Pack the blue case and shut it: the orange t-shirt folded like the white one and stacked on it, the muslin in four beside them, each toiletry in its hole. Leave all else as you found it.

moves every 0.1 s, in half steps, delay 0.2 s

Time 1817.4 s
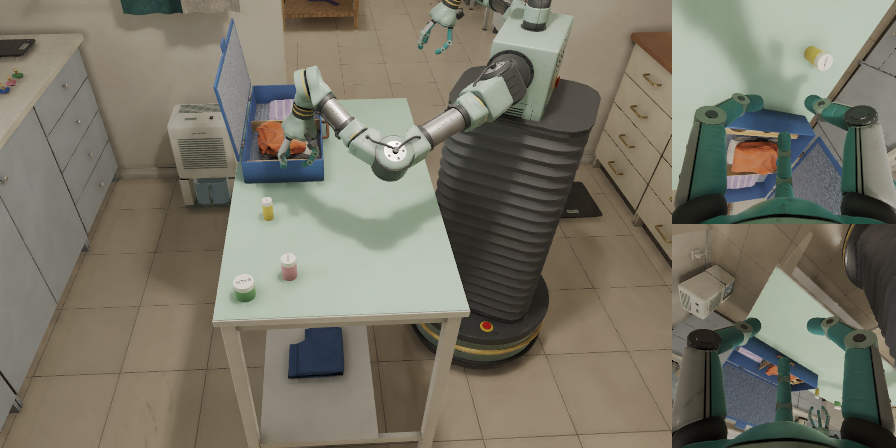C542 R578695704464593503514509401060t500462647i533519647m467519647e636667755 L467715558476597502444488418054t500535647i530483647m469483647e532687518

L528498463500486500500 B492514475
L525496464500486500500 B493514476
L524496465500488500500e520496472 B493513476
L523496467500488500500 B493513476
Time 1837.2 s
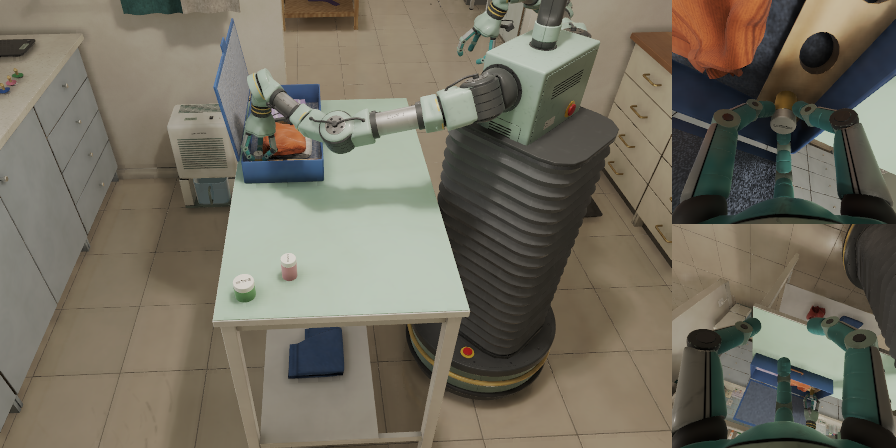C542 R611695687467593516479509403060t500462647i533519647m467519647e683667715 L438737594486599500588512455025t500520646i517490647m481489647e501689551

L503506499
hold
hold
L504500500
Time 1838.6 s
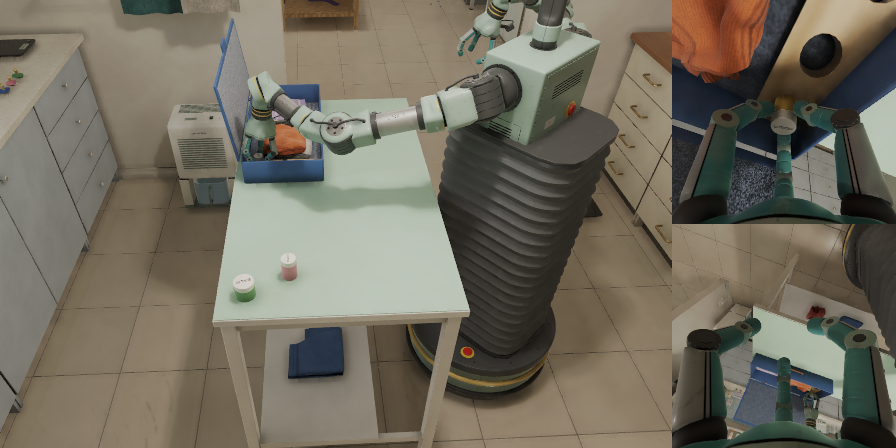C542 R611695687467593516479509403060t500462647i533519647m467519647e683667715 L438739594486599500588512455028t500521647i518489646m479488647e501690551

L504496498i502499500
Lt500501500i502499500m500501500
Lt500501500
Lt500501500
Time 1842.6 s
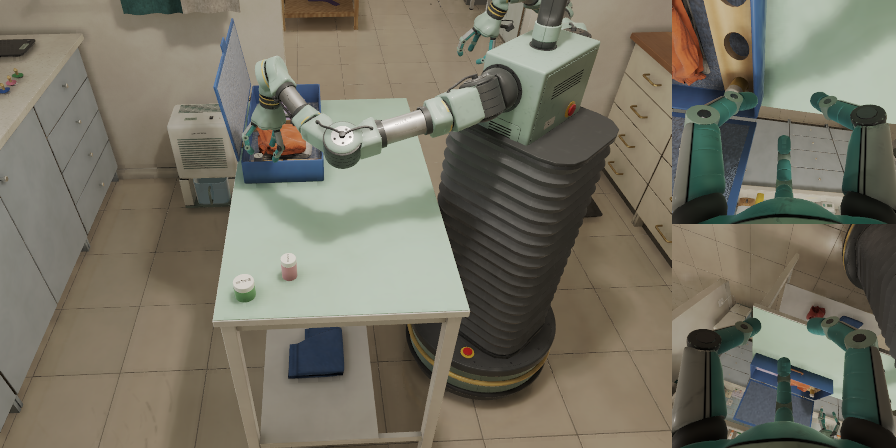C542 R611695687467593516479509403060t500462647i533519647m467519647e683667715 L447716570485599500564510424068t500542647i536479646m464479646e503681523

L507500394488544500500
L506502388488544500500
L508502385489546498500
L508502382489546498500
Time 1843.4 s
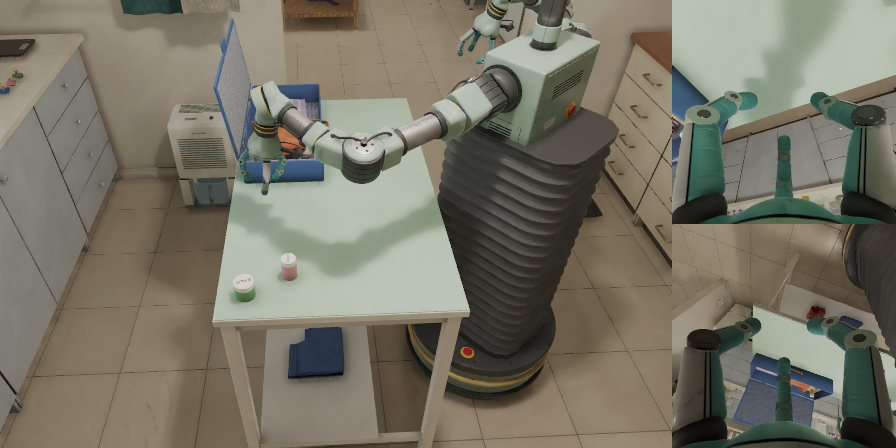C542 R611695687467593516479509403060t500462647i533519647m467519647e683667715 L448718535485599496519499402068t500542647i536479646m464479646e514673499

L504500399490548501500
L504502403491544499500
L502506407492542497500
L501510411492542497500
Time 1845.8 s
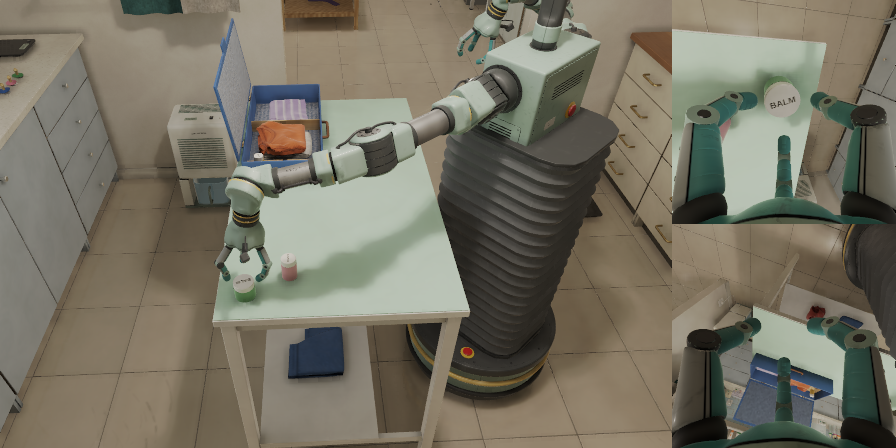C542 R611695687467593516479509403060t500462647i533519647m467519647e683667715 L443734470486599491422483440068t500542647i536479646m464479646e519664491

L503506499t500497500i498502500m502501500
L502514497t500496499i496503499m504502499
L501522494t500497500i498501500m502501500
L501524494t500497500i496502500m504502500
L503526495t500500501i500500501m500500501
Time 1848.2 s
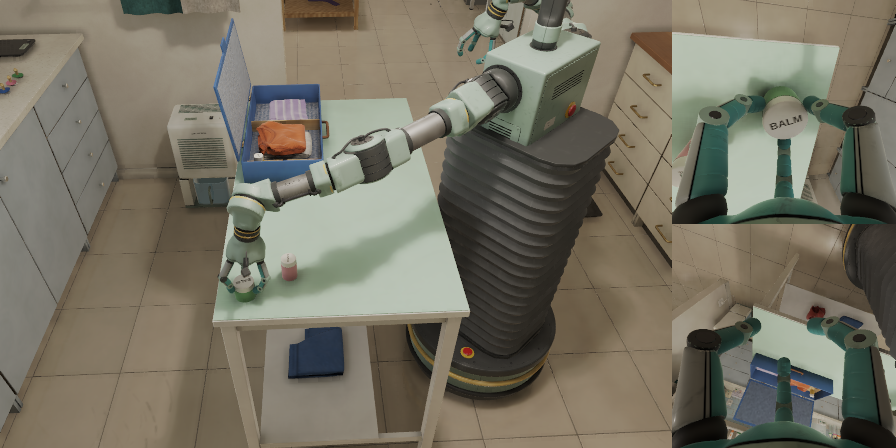C542 R611695687467593516479509403060t500462647i533519647m467519647e683667715 L442744469486599491422483440049t500533647i528484647m472484647e517671494

Lt500489496i485508494m515508494
hold
hold
Lt500490497i486508495
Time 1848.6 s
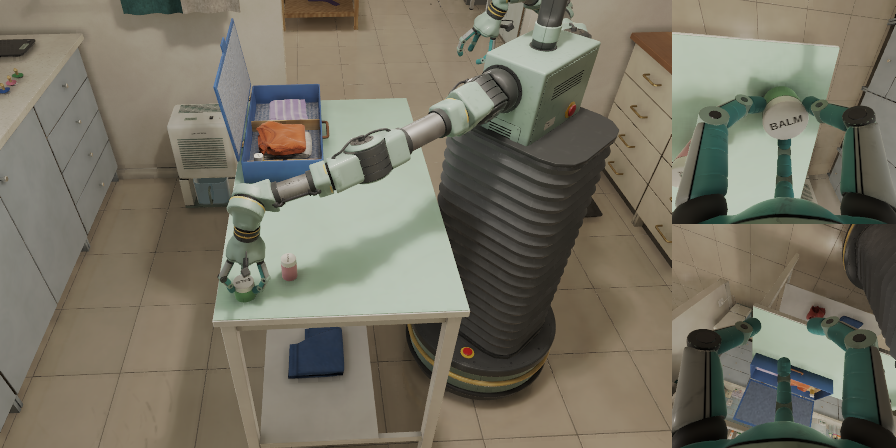C542 R611695687468593516479509403060t500462647i533519647m467519647e683667715 L442744469486599491422483440047t500532646i527485646m473485646e517671494

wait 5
L504488500
L504478500
L504468500
L505466503
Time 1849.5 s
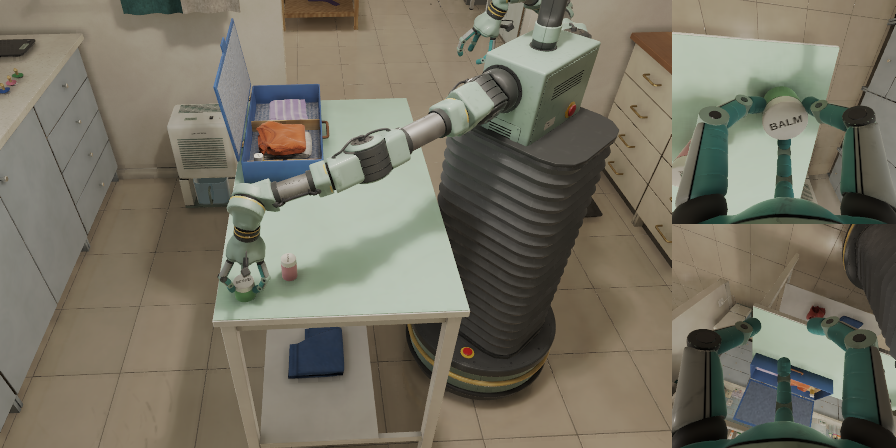C542 R611695687468593516479509403060t500462647i533519647m467519647e683667715 L442744469486599491422483440046t500531646i527484646m473485646e517671494

L507464504
L506464506
L507464507
L508464510502496501500
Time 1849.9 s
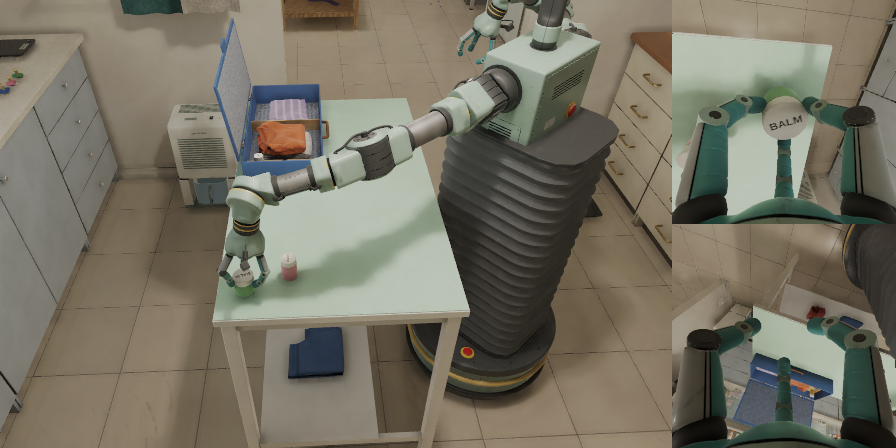C542 R611695687467593516479509403060t500462647i533519647m467519647e683667715 L442739469486599491422483440046t500531646i527484646m473485646e518667492

L509464512502488501500
L511466521500478500500
L512464533500472500500
L515464545500468500500
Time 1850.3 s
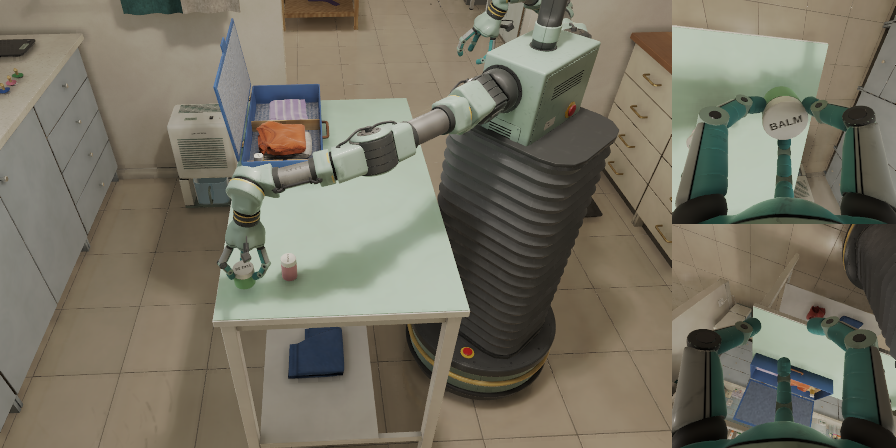C542 R611695687468593516479509403060t500462647i533519647m467519647e683667715 L443734471486599491424483437046t500531646i527484646m473485646e520663490

L518462558500466500500
L520464569500466500500
L522464582500464500500
L524466590500464500500
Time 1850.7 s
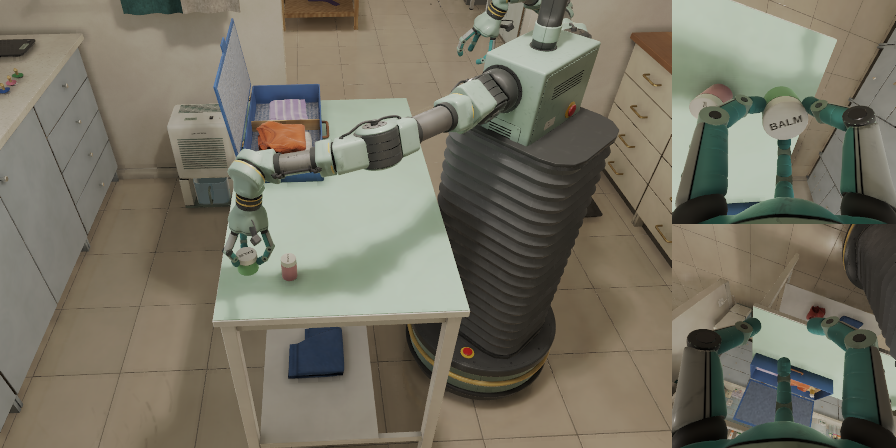C542 R611695687468593516479509403060t500462647i533519647m467519647e683667715 L445728478488599488436483425046t500531646i527484646m473485646e522658488

L524468597500462500500
L526470601500460500500
L525476603502458501500
L527480604502458501500
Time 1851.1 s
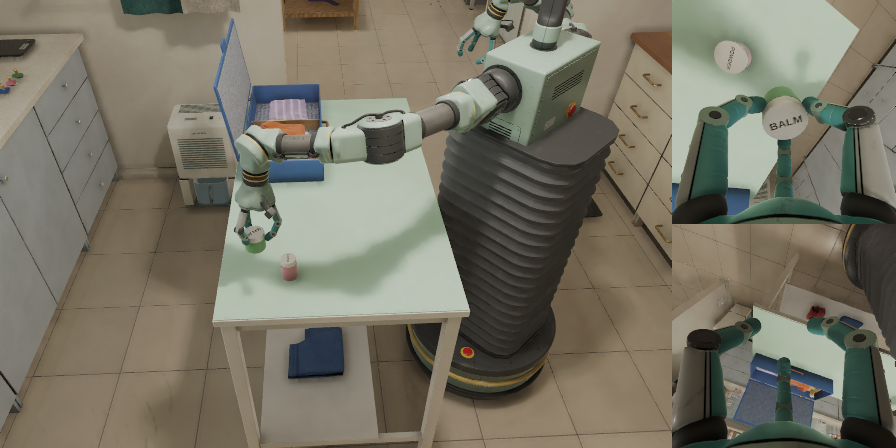C542 R611695687468593516479509403060t500462647i533519647m467519647e683667715 L448723493490598486453483414046t500531646i527484646m473485646e523654488

L526484601500456500500
L527486600500452500500
L529488601500450500500
L530490603500448500500
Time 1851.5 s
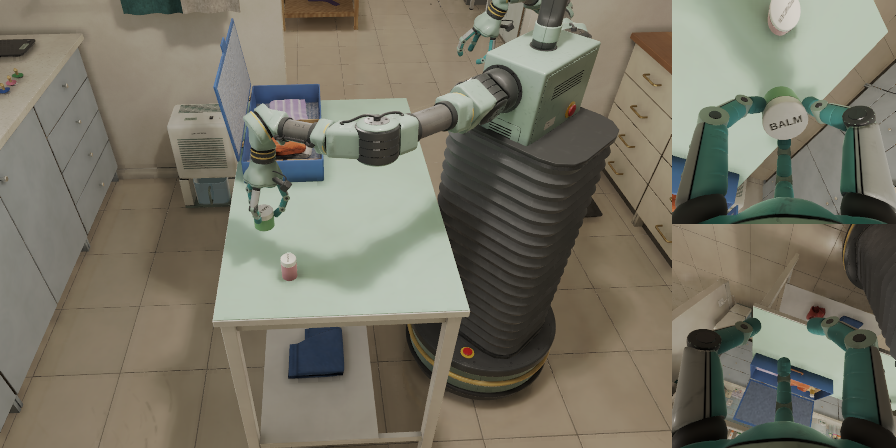C542 R611695687468593516479509403060t500462647i533519647m467519647e683667715 L452721510494598484475483405046t500531646i527484646m473485646e521656489

L530490606500448500500
L531490609500448500500
L530490611500450500500
L531490613499450502500
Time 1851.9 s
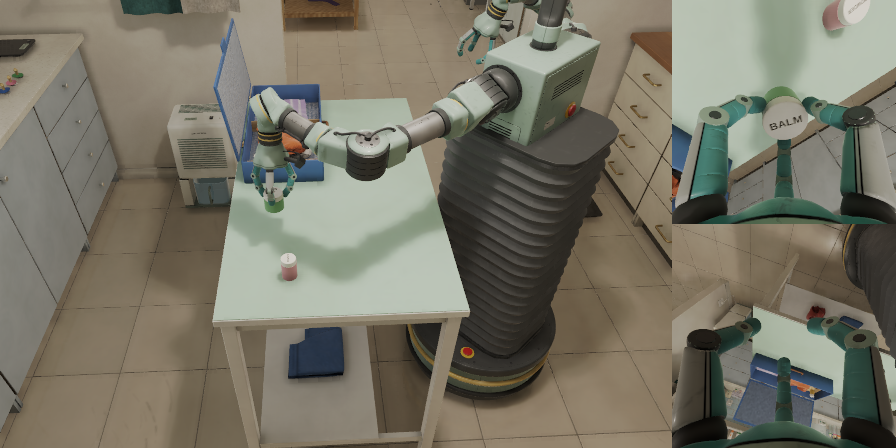C542 R611695687468593516479509403060t500462647i533519647m467519647e683667715 L457720526499599483503483402046t500531646i527484646m473485646e516669495

L531490613499450502500m515506495e459508569
L530492611500448500500e465496563
L529492608500448500500e464484565
L527494604500450500500e469486565
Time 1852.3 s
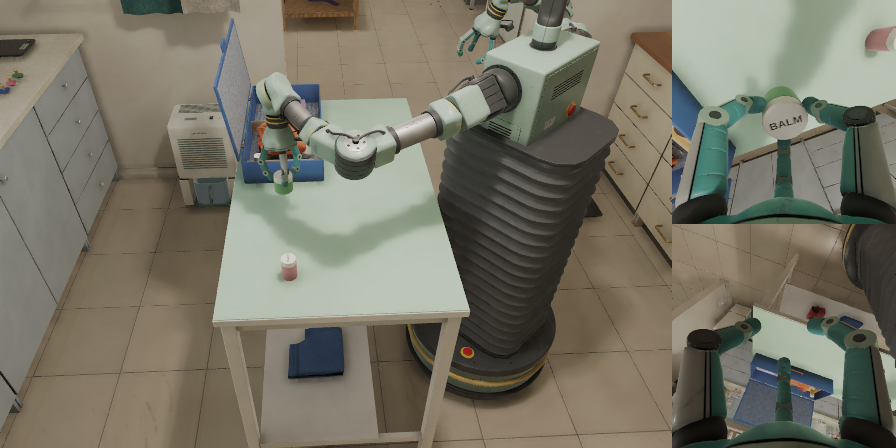C542 R611695687468593516479509403060t500462647i533519647m467519647e683667715 L462719545503598483530483406046t500531646i527484646m474484646e510675505

L525494603500454500500e469486568
L524494602500458500500e471484569
L524498602502462501500e473486570
L522498601502466501500
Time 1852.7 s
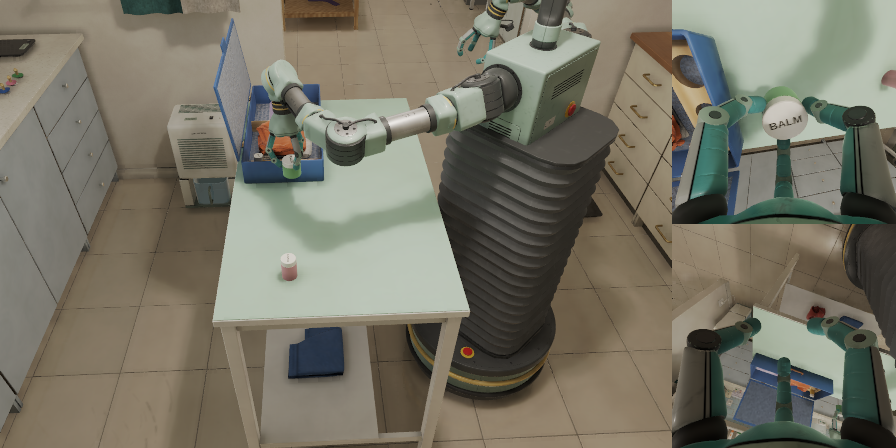C542 R611695687467593516479509403060t500462647i533519647m467519647e683667715 L466718562508598484554482418046t500531646i527485646m474484646e505673515

L521498598502468501500
L519502594500470500500
L518504584500470500500
L514504575500472500500m514508495
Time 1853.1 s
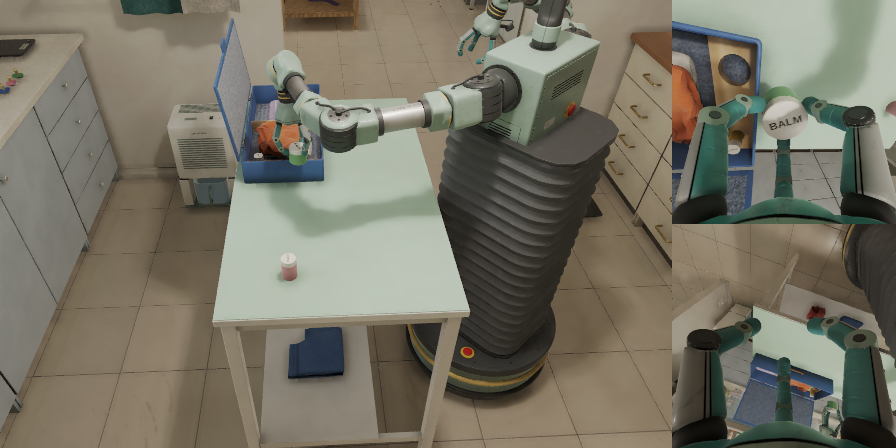C542 R611695687467593516479509403060t500462647i533519647m467519647e683667715 L469719579511598486569483430046t500531646i527485646m474484646e501671526

L514504561502478501500
L513506548502482501500
L510514537
L508520529
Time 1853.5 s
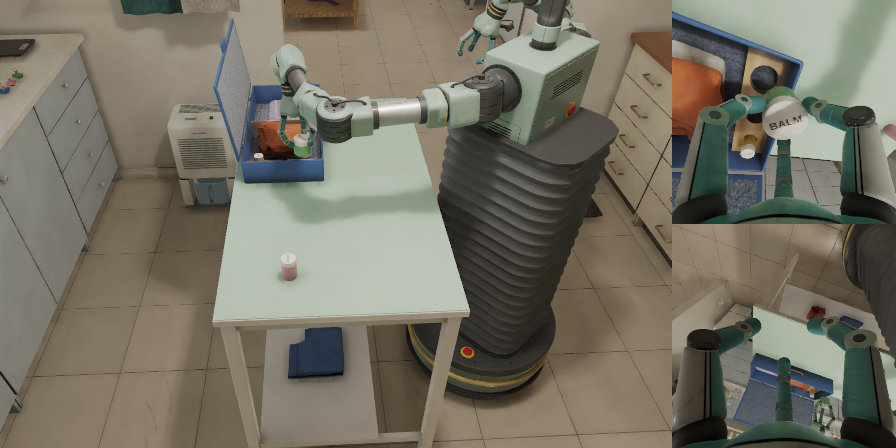C542 R611695687467593516479509403060t500462647i533519647m467519647e683667715 L472720591513598488579483441046t500531646i527485646m474485646e499671536

L508524521
L508524514
L506522506
L504520500
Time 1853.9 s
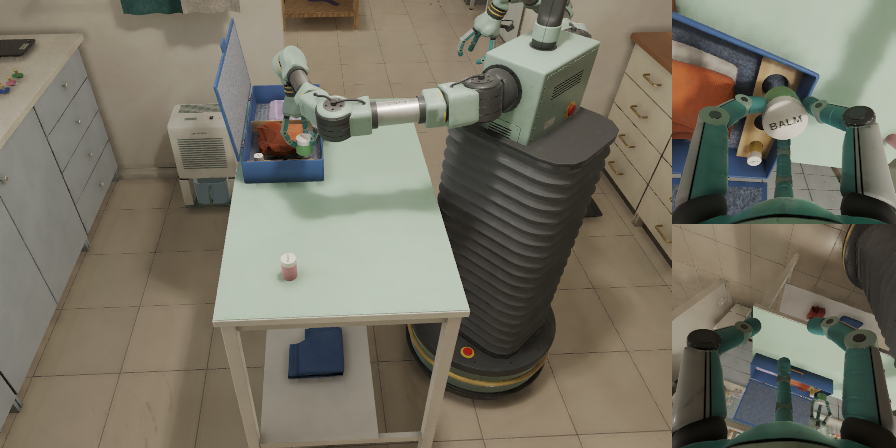C542 R611695687467593516479509403060t500462647i533519647m467519647e683667715 L473724596513598489581483444046t500531646i527485646m474485646e498672540

L503518499
L503518499
L503516499
L503512499
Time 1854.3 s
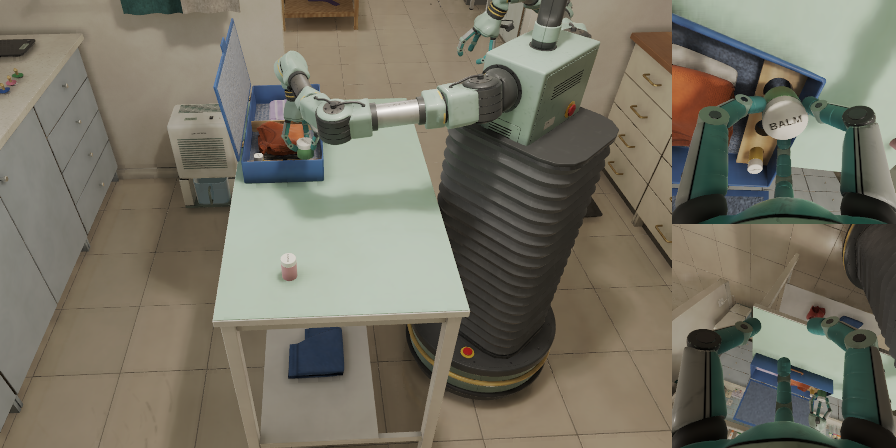C542 R611695687467593516479509403060t500462647i533519647m467519647e683667715 L473727596513599489581483444046t500531646i527485646m474485646e498675541

L503508499
hold
hold
hold
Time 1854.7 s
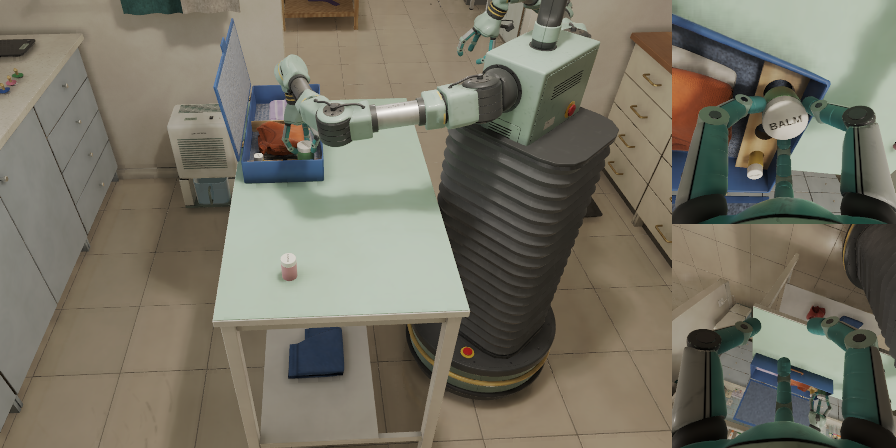C542 R611695687467593516479509403060t500462647i533519647m467519647e683667715 L473730596513599489581483444046t500531646i527485646m474485646e499676541

L504500498
L504506498
L504510498e501518510
L504512498e502520508
L504514498e501518510
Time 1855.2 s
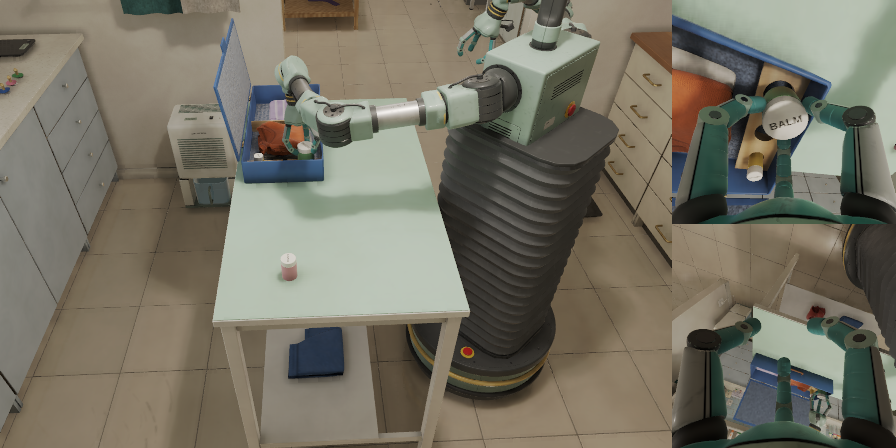C542 R611695687467593516479509403060t500462647i533519647m467519647e683667715 L473731596513599489581483444046t500531646i527485646m474485646e499677540

L504514498
L506512499
L503510499500500500500
L503508499
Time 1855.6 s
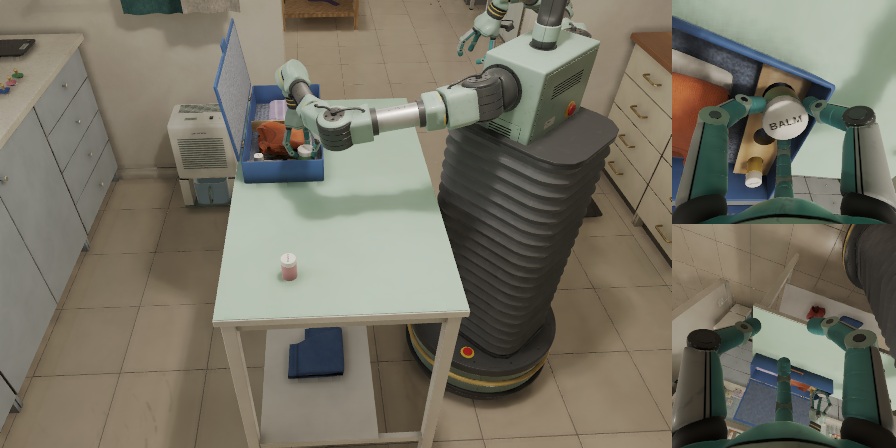C542 R611695687467593516479509403060t500462647i533519647m467519647e683667715 L473734596513598489581483444046t500531646i527485646m474485646e499679540

L503508499
hold
hold
hold
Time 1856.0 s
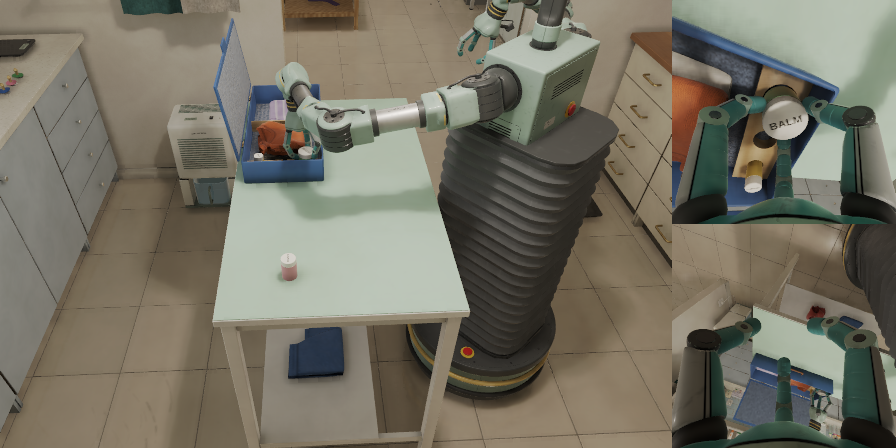C542 R611695687467593516479509403060t500462647i533519647m467519647e683667715 L474735596513598488581483444046t500531646i527485646m474485646e499681541

hold
L503498499
Li485507495
L503500499
L501502498
L501504498
L501504498
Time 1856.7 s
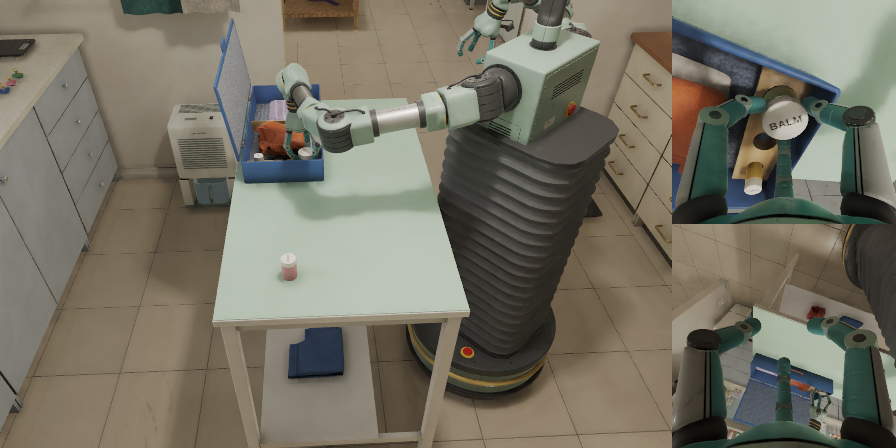C542 R611695687467593516479509403060t500462647i533519647m467519647e683667715 L474736596513598488581483444046t500531646i527484646m473485646e499681541

L503504499
L503504499
L503504499
hold
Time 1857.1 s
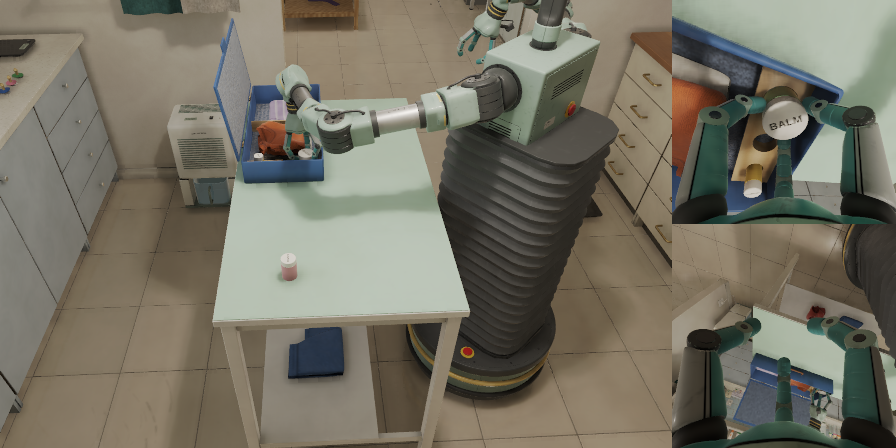C542 R611695687467593516479509403060t500462647i533519647m467519647e683667715 L474737596513598488581483444046t500531646i527484646m473485646e500682541

hold
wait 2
L503500499
L503504499
L503506499
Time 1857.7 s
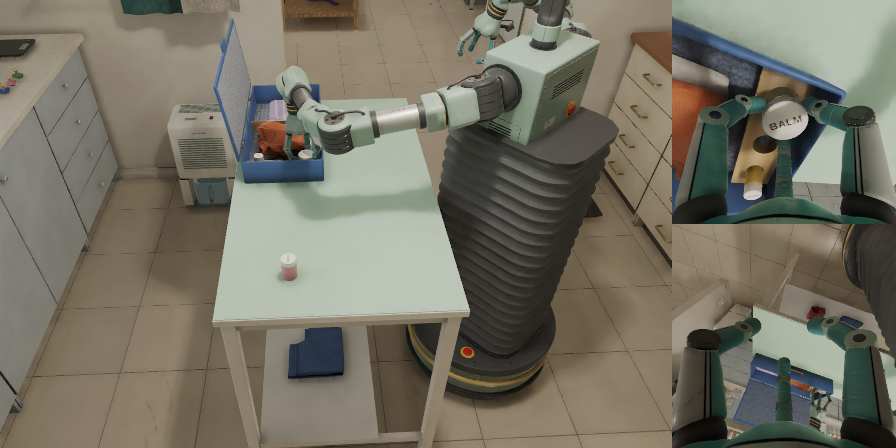C542 R611695687467593516479509403060t500462647i533519647m467519647e683667715 L474738596513598488581483444046t500531646i527484646m473485646e500682541

L503508499
L503508499
L501508498
L501504498
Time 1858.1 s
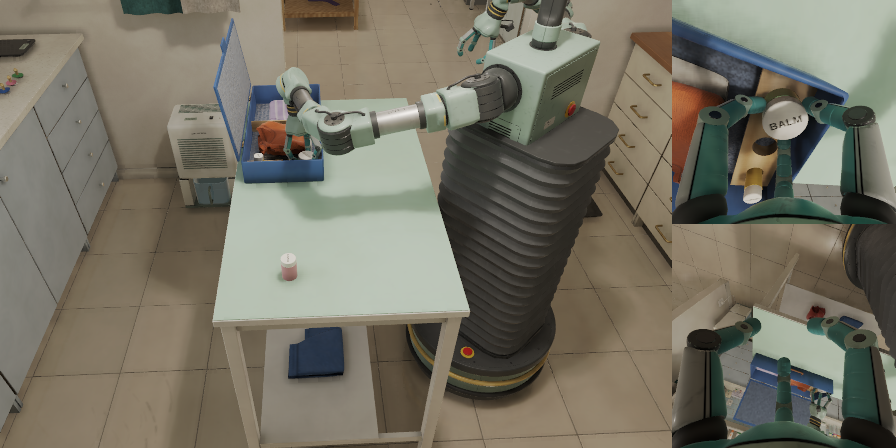C542 R611695687467593516479509403060t500462647i533519647m467519647e683667715 L474739596513598488581483444046t500531646i527484646m473485646e500683541

L501502498
L503500499
hold
hold
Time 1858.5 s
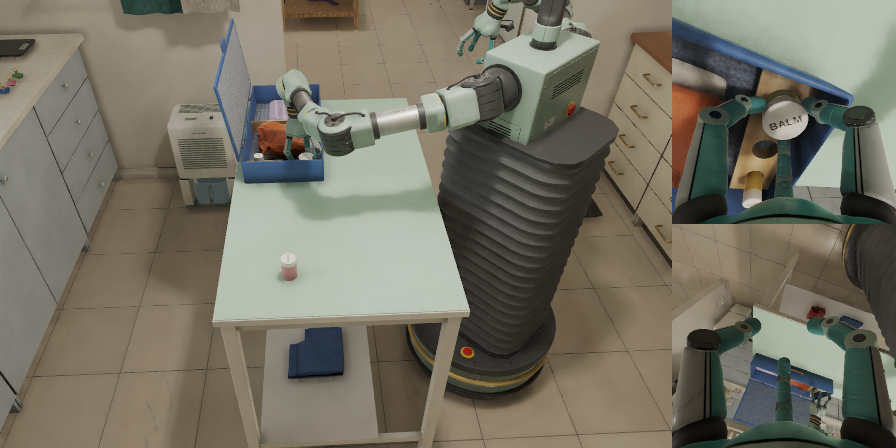C542 R611695687467593516479509403060t500462647i533519647m467519647e683667715 L474741596513598488581483444046t500531646i527484646m473485646e500684541

hold
Lt500495499i492504498m507504498
Lt500501500i499500500m501500500
Lt500501500i501499500m499499500
Lt500503500i502499500m498499500
Lt500502500
hold
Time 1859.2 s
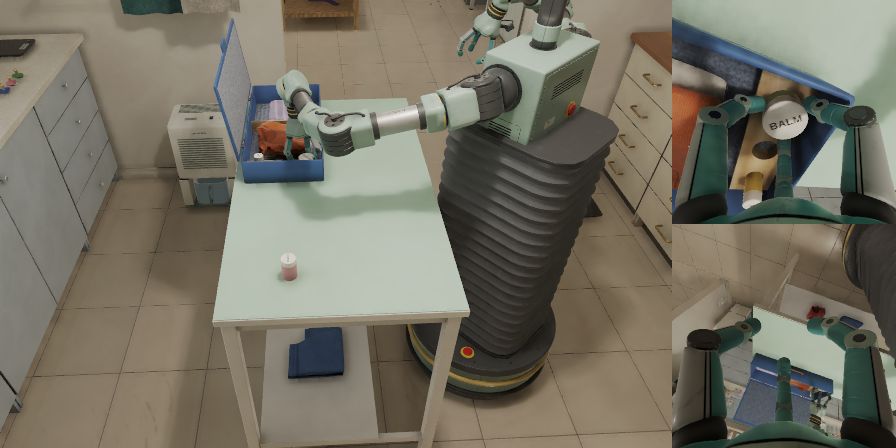C542 R611695687467593516479509403060t500462647i533519647m467519647e683667715 L474741596513598488581483444049t500533646i528483647m472484647e500684541

Li501499500m498499500
hold
Li501499500
Li501500500
Lt500501500
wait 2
L503490499
L503482499
L501472498
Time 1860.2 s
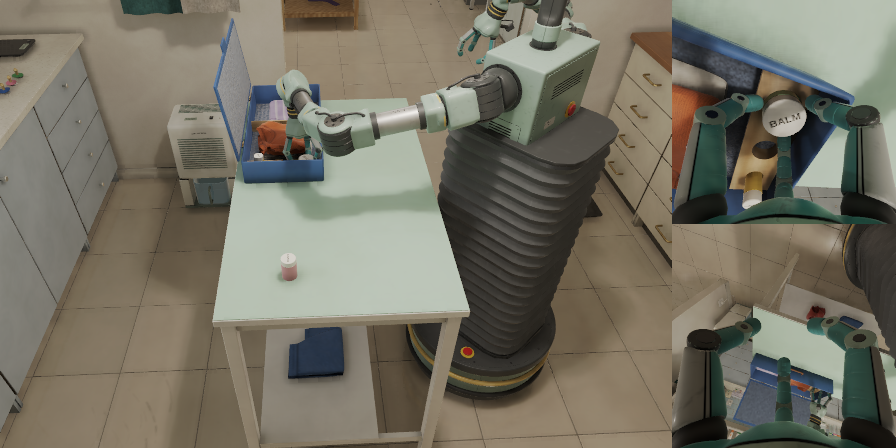C542 R611695687467593516479509403060t500462647i533519647m467519647e683667715 L474741596513598488581483444055t500536646i531482647m469482647e500684541

L501464498
L501458498
L504456498501498503500
L502454497502498504500
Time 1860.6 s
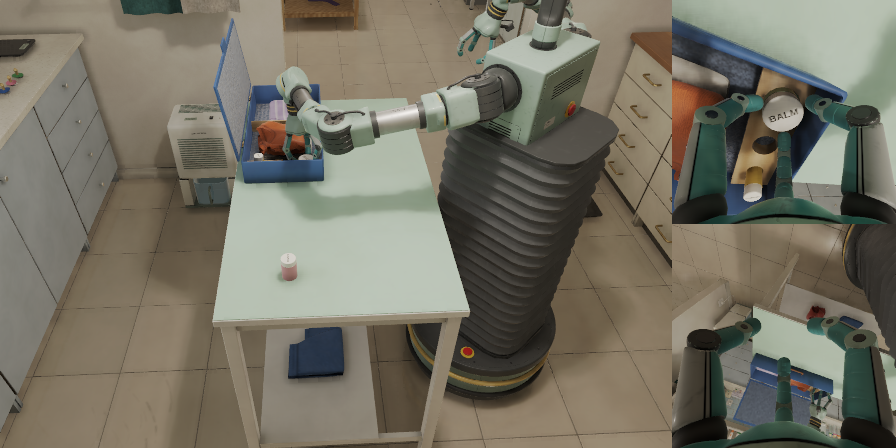C542 R611695687467593516479509403060t500462647i533519647m467519647e683667715 L473738596513598489581483444055t500536646i531482647m469482647e500682541

L502454497504496505500
L499456494506496506500
L499460494506496506500
L499464494504496505500
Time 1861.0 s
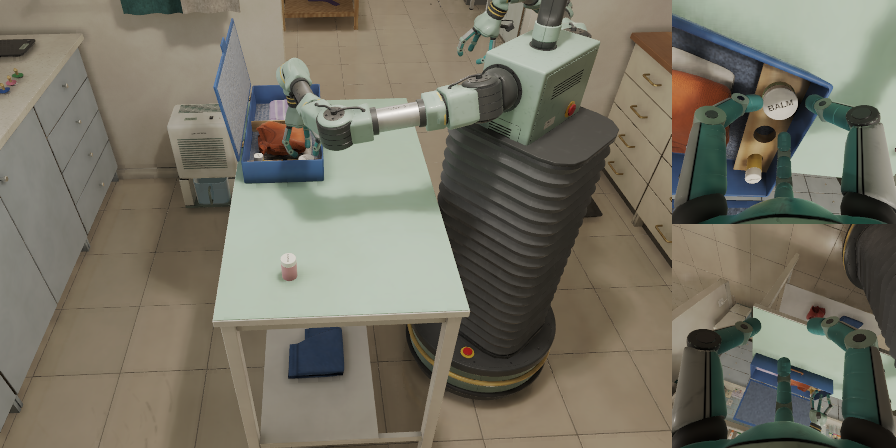C542 R611695687467593516479509403060t500462647i533519647m467519647e683667715 L474731596511599490582485444055t500536646i531482647m469482647e499678539

L500470496502498504500
L500478496
L499488497501500503500
L501494498
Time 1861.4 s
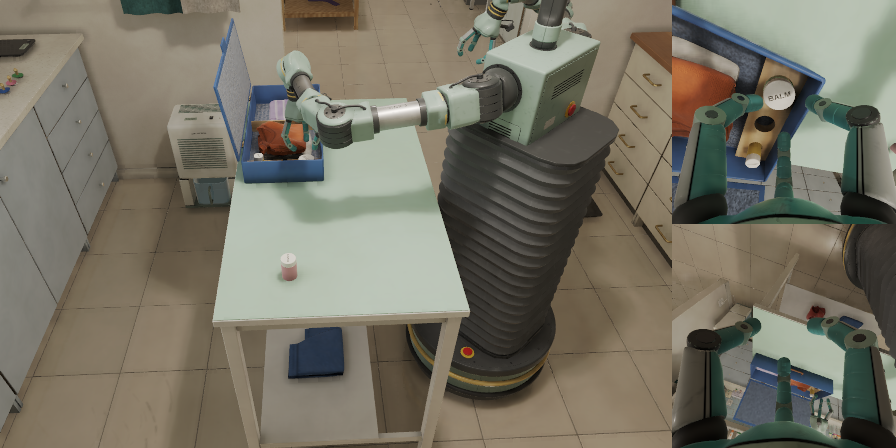C542 R611695687467593516479509403060t500462647i533519647m467519647e683667715 L473725595509599493583489446055t500536646i531482647m469482647e499675537

hold
hold
L502492489t500501500i501499500m499499500
L501488479502498501500
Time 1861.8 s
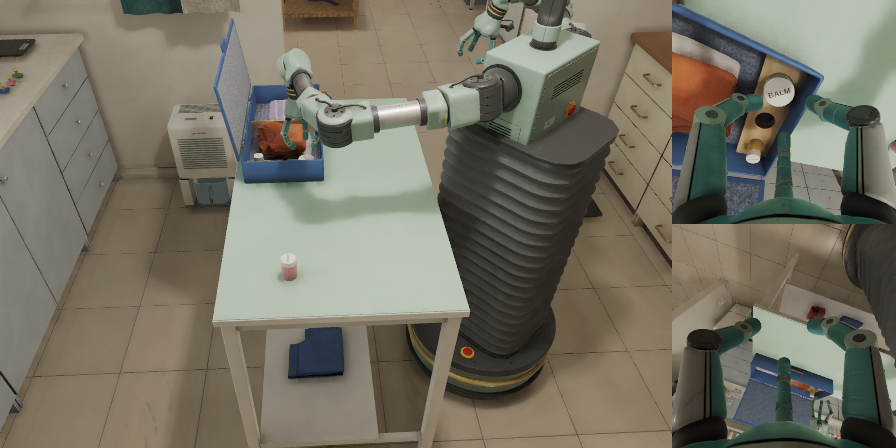C542 R611695687467593516479509403060t500462647i533519647m467519647e683667715 L473724595508599493583490446055t500536646i531482647m469482647e499674536

L500484467
L498482461503498502500
L499480457502498504500
L499480452502498504500
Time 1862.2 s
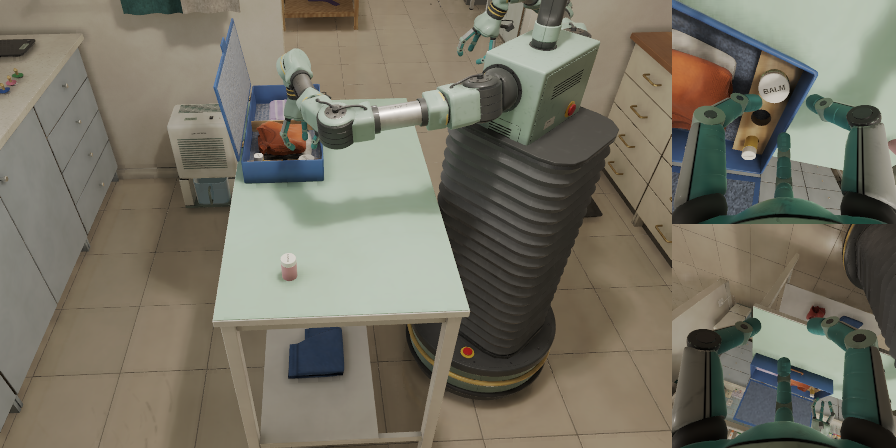C542 R611695687467593516479509403060t500462647i533519647m467519647e683667715 L472723592507600493584490446057t500537646i531482647m468482647e499674534

L500480448502496504500
L498482442
L498484435503496502500
L498488431503496502500
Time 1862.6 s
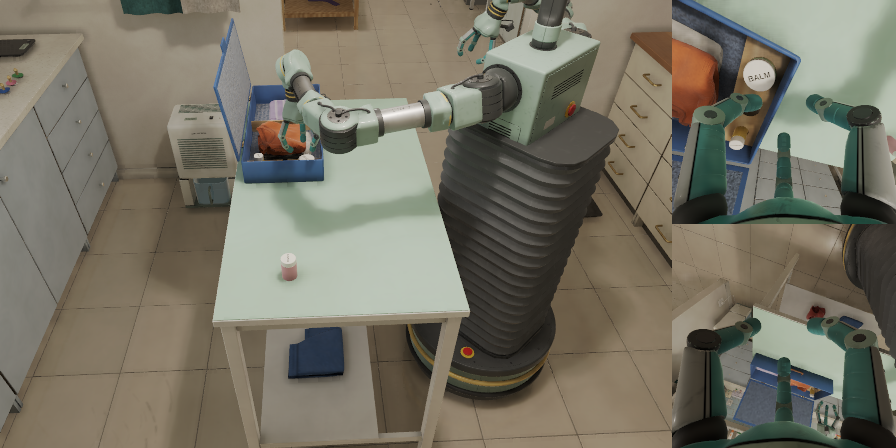C542 R611695687467593516479509403060t500462647i533519647m467519647e683667715 L472720584505600495585493447057t500537646i532482647m468482647e501672526

L499492422502496504500
L499496415
L498498405501498503500
L499500396502496501500
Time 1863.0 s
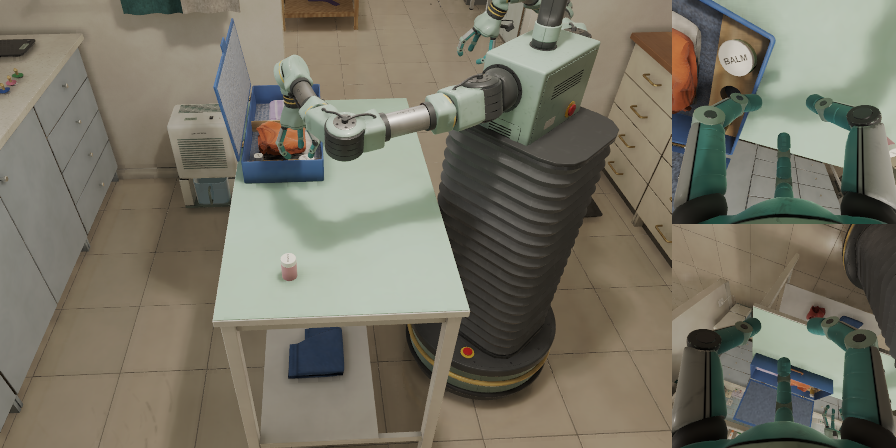C542 R611695687467593516479509403060t500462647i533519647m467519647e683667715 L471719573504600497586495449057t500537646i532482647m468482647e504670516

L499500388503496502500
L500500382
L500500380501496503500
L499502377501496503500
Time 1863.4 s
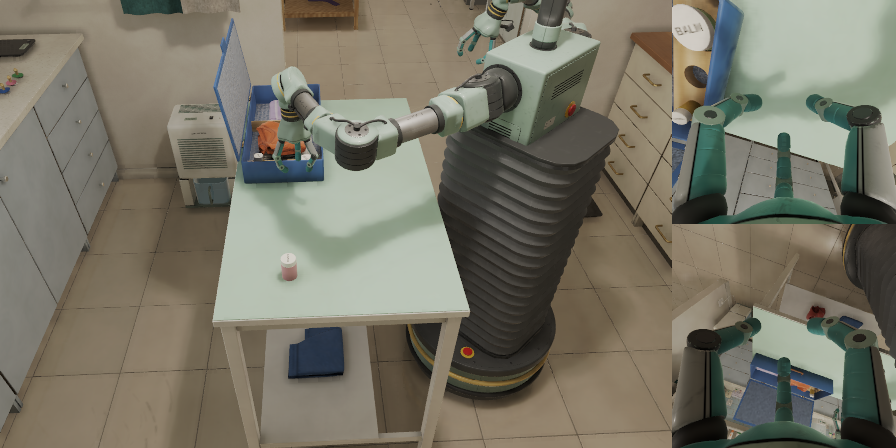C542 R611695687467593516479509403060t500462647i533519647m467519647e683667715 L470719556503600498587497451057t500537646i532482647m468482647e510668503

L501504378501496503500
L501504381502496504500
L501502385502496504500
L501502392
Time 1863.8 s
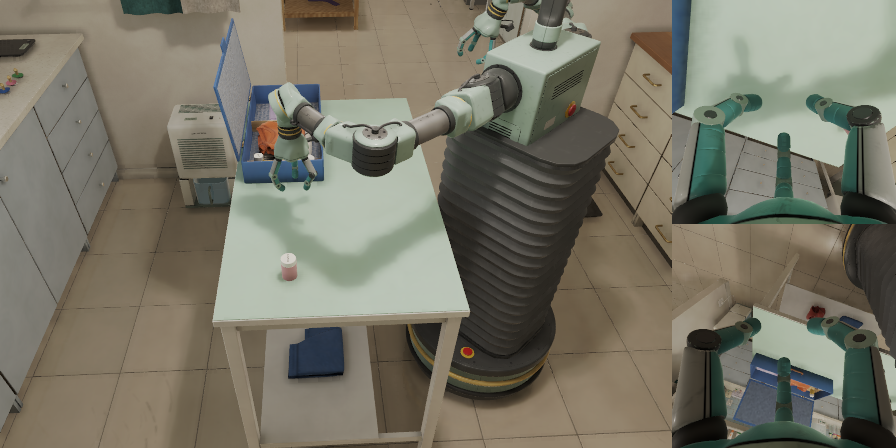C542 R611695687467593516479509403060t500462647i533519647m467519647e683667715 L469720536502600499588498452057t500537646i532482647m468482647e519663490

L500504401502496501500
L502506409
L502506417
L502508421
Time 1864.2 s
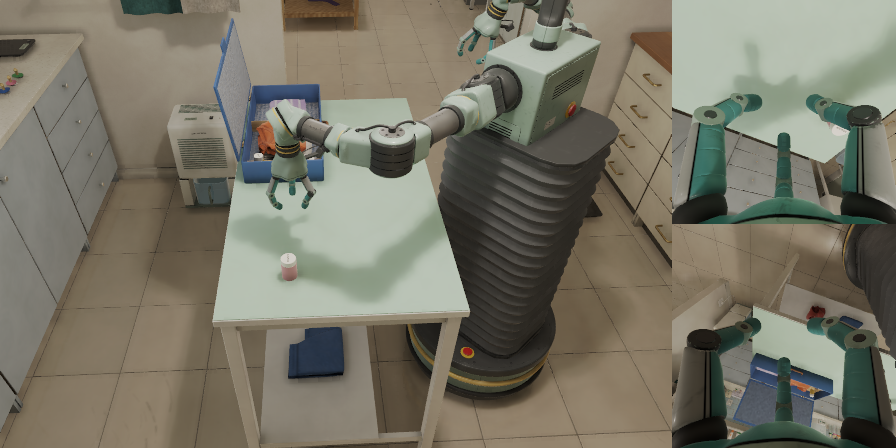C542 R611695687467593516479509403060t500462647i533519647m467519647e683667715 L469721519500600500589500454057t500537646i532482647m468482647e528658482

L502510428
L502510433
L502512436
L502512440
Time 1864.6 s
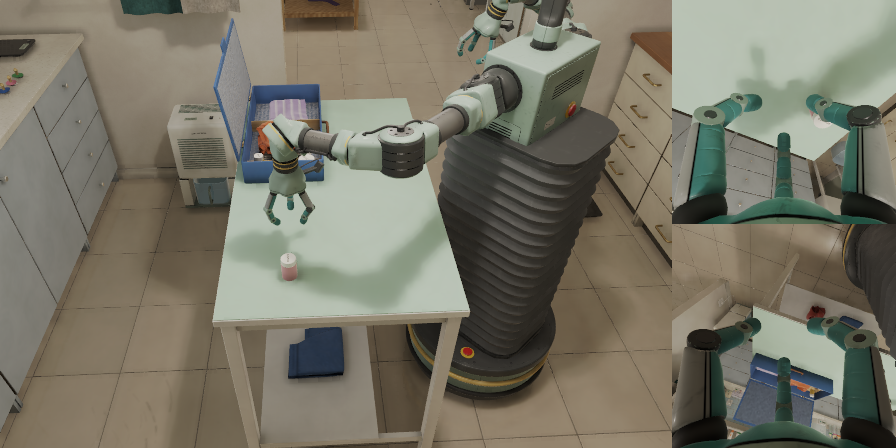C542 R611695687467593516479509403060t500462647i533519647m467519647e683667715 L469723506501600500589500455057t500537646i532482647m468482647e532656478

L502512444
L503512450
L501512456
L502512459
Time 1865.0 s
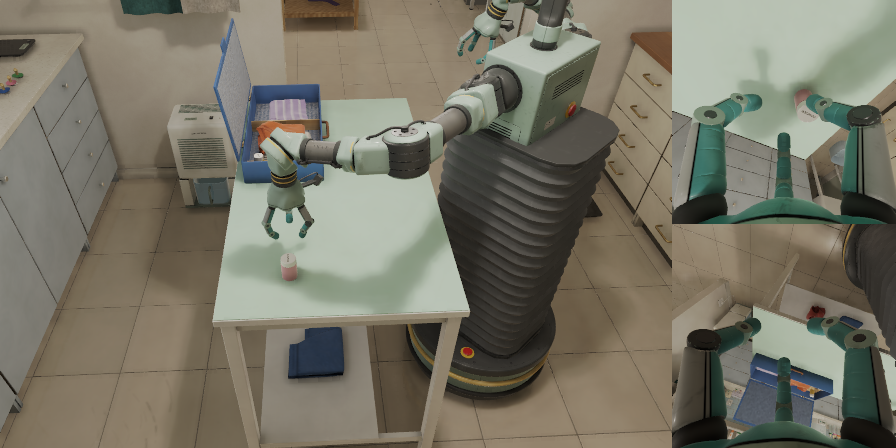C542 R611695687467593516479509403060t500462647i533519647m467519647e683667715 L469726496501600500589500455057t500537646i532482647m468482647e535655477

L503512464
L504510467
L504510472
L503508476e504508498
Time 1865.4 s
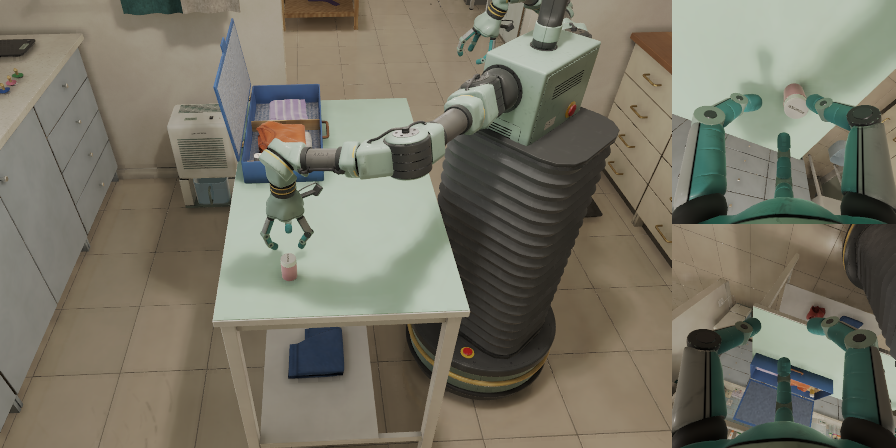C542 R611695687467593516479509403060t500462647i533519647m467519647e683667715 L468728490501600500589500455057t500537646i532482647m468482647e536655476

L503504483e501510498
hold
hold
hold
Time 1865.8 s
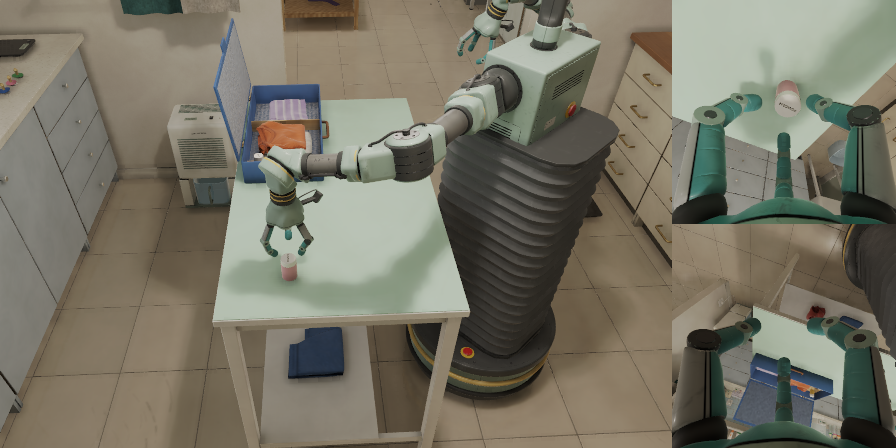C542 R611695687467593516479509403060t500462647i533519647m467519647e683667715 L469730486500600500589500455057t500537646i532482647m468482647e536656475

hold
L501502498t500499500i498501499m502501499
L500510496t500495499i493504498m507504498
L500518496t500499500i498501500m502501500
L501522494t500496499i494504499m506503499
L500524496t500500501i502499501m498499501
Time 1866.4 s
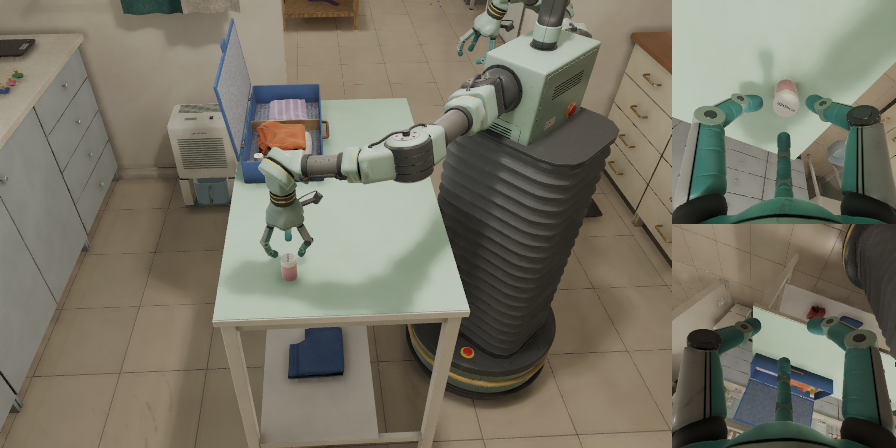C542 R611695687467593516479509403060t500462647i533519647m467519647e683667715 L468731486500600500589500455053t500535646i529483646m471483646e536656475

L502526497
L501528498
L503526499
L503524499
